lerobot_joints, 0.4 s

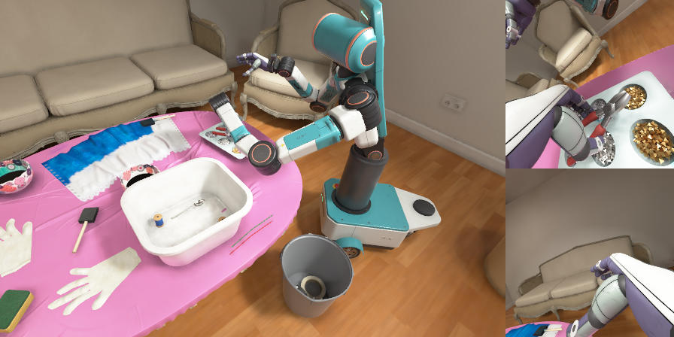R joints 29 37 8 142 0 -67 95, 620 -315 741, 88 29 -37, 43 -83 36, 93, tips 15 -10 122, 21 103 119, 4 105 123, -13 105 119, -28 102 98. L joints 85 20 -60 86 83 -77 -52, 627 -51 528, 10 -1 -99, 24 97 1, 42, tips 15 -17 122, 22 -74 123, 4 -74 123, -13 -74 119, -28 -69 108. Torso joints 28. Camera 417 1008 1237, 7 -75 -65, -99 -12 3
{"right_j1.pos": 29.5, "right_j2.pos": 36.9, "right_j3.pos": 7.8, "right_j4.pos": 141.7, "right_j5.pos": -0.1, "right_j6.pos": -67.0, "right_j7.pos": 95.2, "right_grip.pos": 100, "right_thumb_x.pos": 14.9, "right_thumb_y.pos": -9.7, "right_thumb_z.pos": 122.0, "right_index_x.pos": 21.3, "right_index_y.pos": 103.4, "right_index_z.pos": 119.1, "right_middle_x.pos": 3.9, "right_middle_y.pos": 105.1, "right_middle_z.pos": 122.9, "right_ring_x.pos": -12.5, "right_ring_y.pos": 105.4, "right_ring_z.pos": 119.5, "right_little_x.pos": -28.4, "right_little_y.pos": 101.5, "right_little_z.pos": 98.4, "left_j1.pos": 85.3, "left_j2.pos": 19.6, "left_j3.pos": -59.7, "left_j4.pos": 85.6, "left_j5.pos": 83.1, "left_j6.pos": -76.5, "left_j7.pos": -51.6, "left_grip.pos": 45, "left_thumb_x.pos": 15.2, "left_thumb_y.pos": -16.8, "left_thumb_z.pos": 121.9, "left_index_x.pos": 21.7, "left_index_y.pos": -73.6, "left_index_z.pos": 123.0, "left_middle_x.pos": 4.5, "left_middle_y.pos": -74.4, "left_middle_z.pos": 123.0, "left_ring_x.pos": -12.8, "left_ring_y.pos": -73.7, "left_ring_z.pos": 119.1, "left_little_x.pos": -27.9, "left_little_y.pos": -69.1, "left_little_z.pos": 107.9, "t1.pos": 27.6}

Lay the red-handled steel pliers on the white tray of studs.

{"right_j1.pos": 29.3, "right_j2.pos": 36.8, "right_j3.pos": 7.8, "right_j4.pos": 141.7, "right_j5.pos": -0.2, "right_j6.pos": -66.8, "right_j7.pos": 95.2, "right_grip.pos": 100, "right_thumb_x.pos": 14.8, "right_thumb_y.pos": -9.7, "right_thumb_z.pos": 122.0, "right_index_x.pos": 21.3, "right_index_y.pos": 103.4, "right_index_z.pos": 119.1, "right_middle_x.pos": 3.9, "right_middle_y.pos": 105.1, "right_middle_z.pos": 122.9, "right_ring_x.pos": -12.6, "right_ring_y.pos": 105.3, "right_ring_z.pos": 119.5, "right_little_x.pos": -28.4, "right_little_y.pos": 101.5, "right_little_z.pos": 98.4, "left_j1.pos": 84.2, "left_j2.pos": 18.3, "left_j3.pos": -61.9, "left_j4.pos": 81.7, "left_j5.pos": 83.4, "left_j6.pos": -74.7, "left_j7.pos": -54.0, "left_grip.pos": 30, "left_thumb_x.pos": 16.3, "left_thumb_y.pos": -49.8, "left_thumb_z.pos": 110.9, "left_index_x.pos": 20.8, "left_index_y.pos": -53.8, "left_index_z.pos": 119.0, "left_middle_x.pos": 4.7, "left_middle_y.pos": -61.3, "left_middle_z.pos": 119.0, "left_ring_x.pos": -12.6, "left_ring_y.pos": -71.1, "left_ring_z.pos": 118.5, "left_little_x.pos": -27.9, "left_little_y.pos": -69.8, "left_little_z.pos": 108.0, "t1.pos": 28.3}
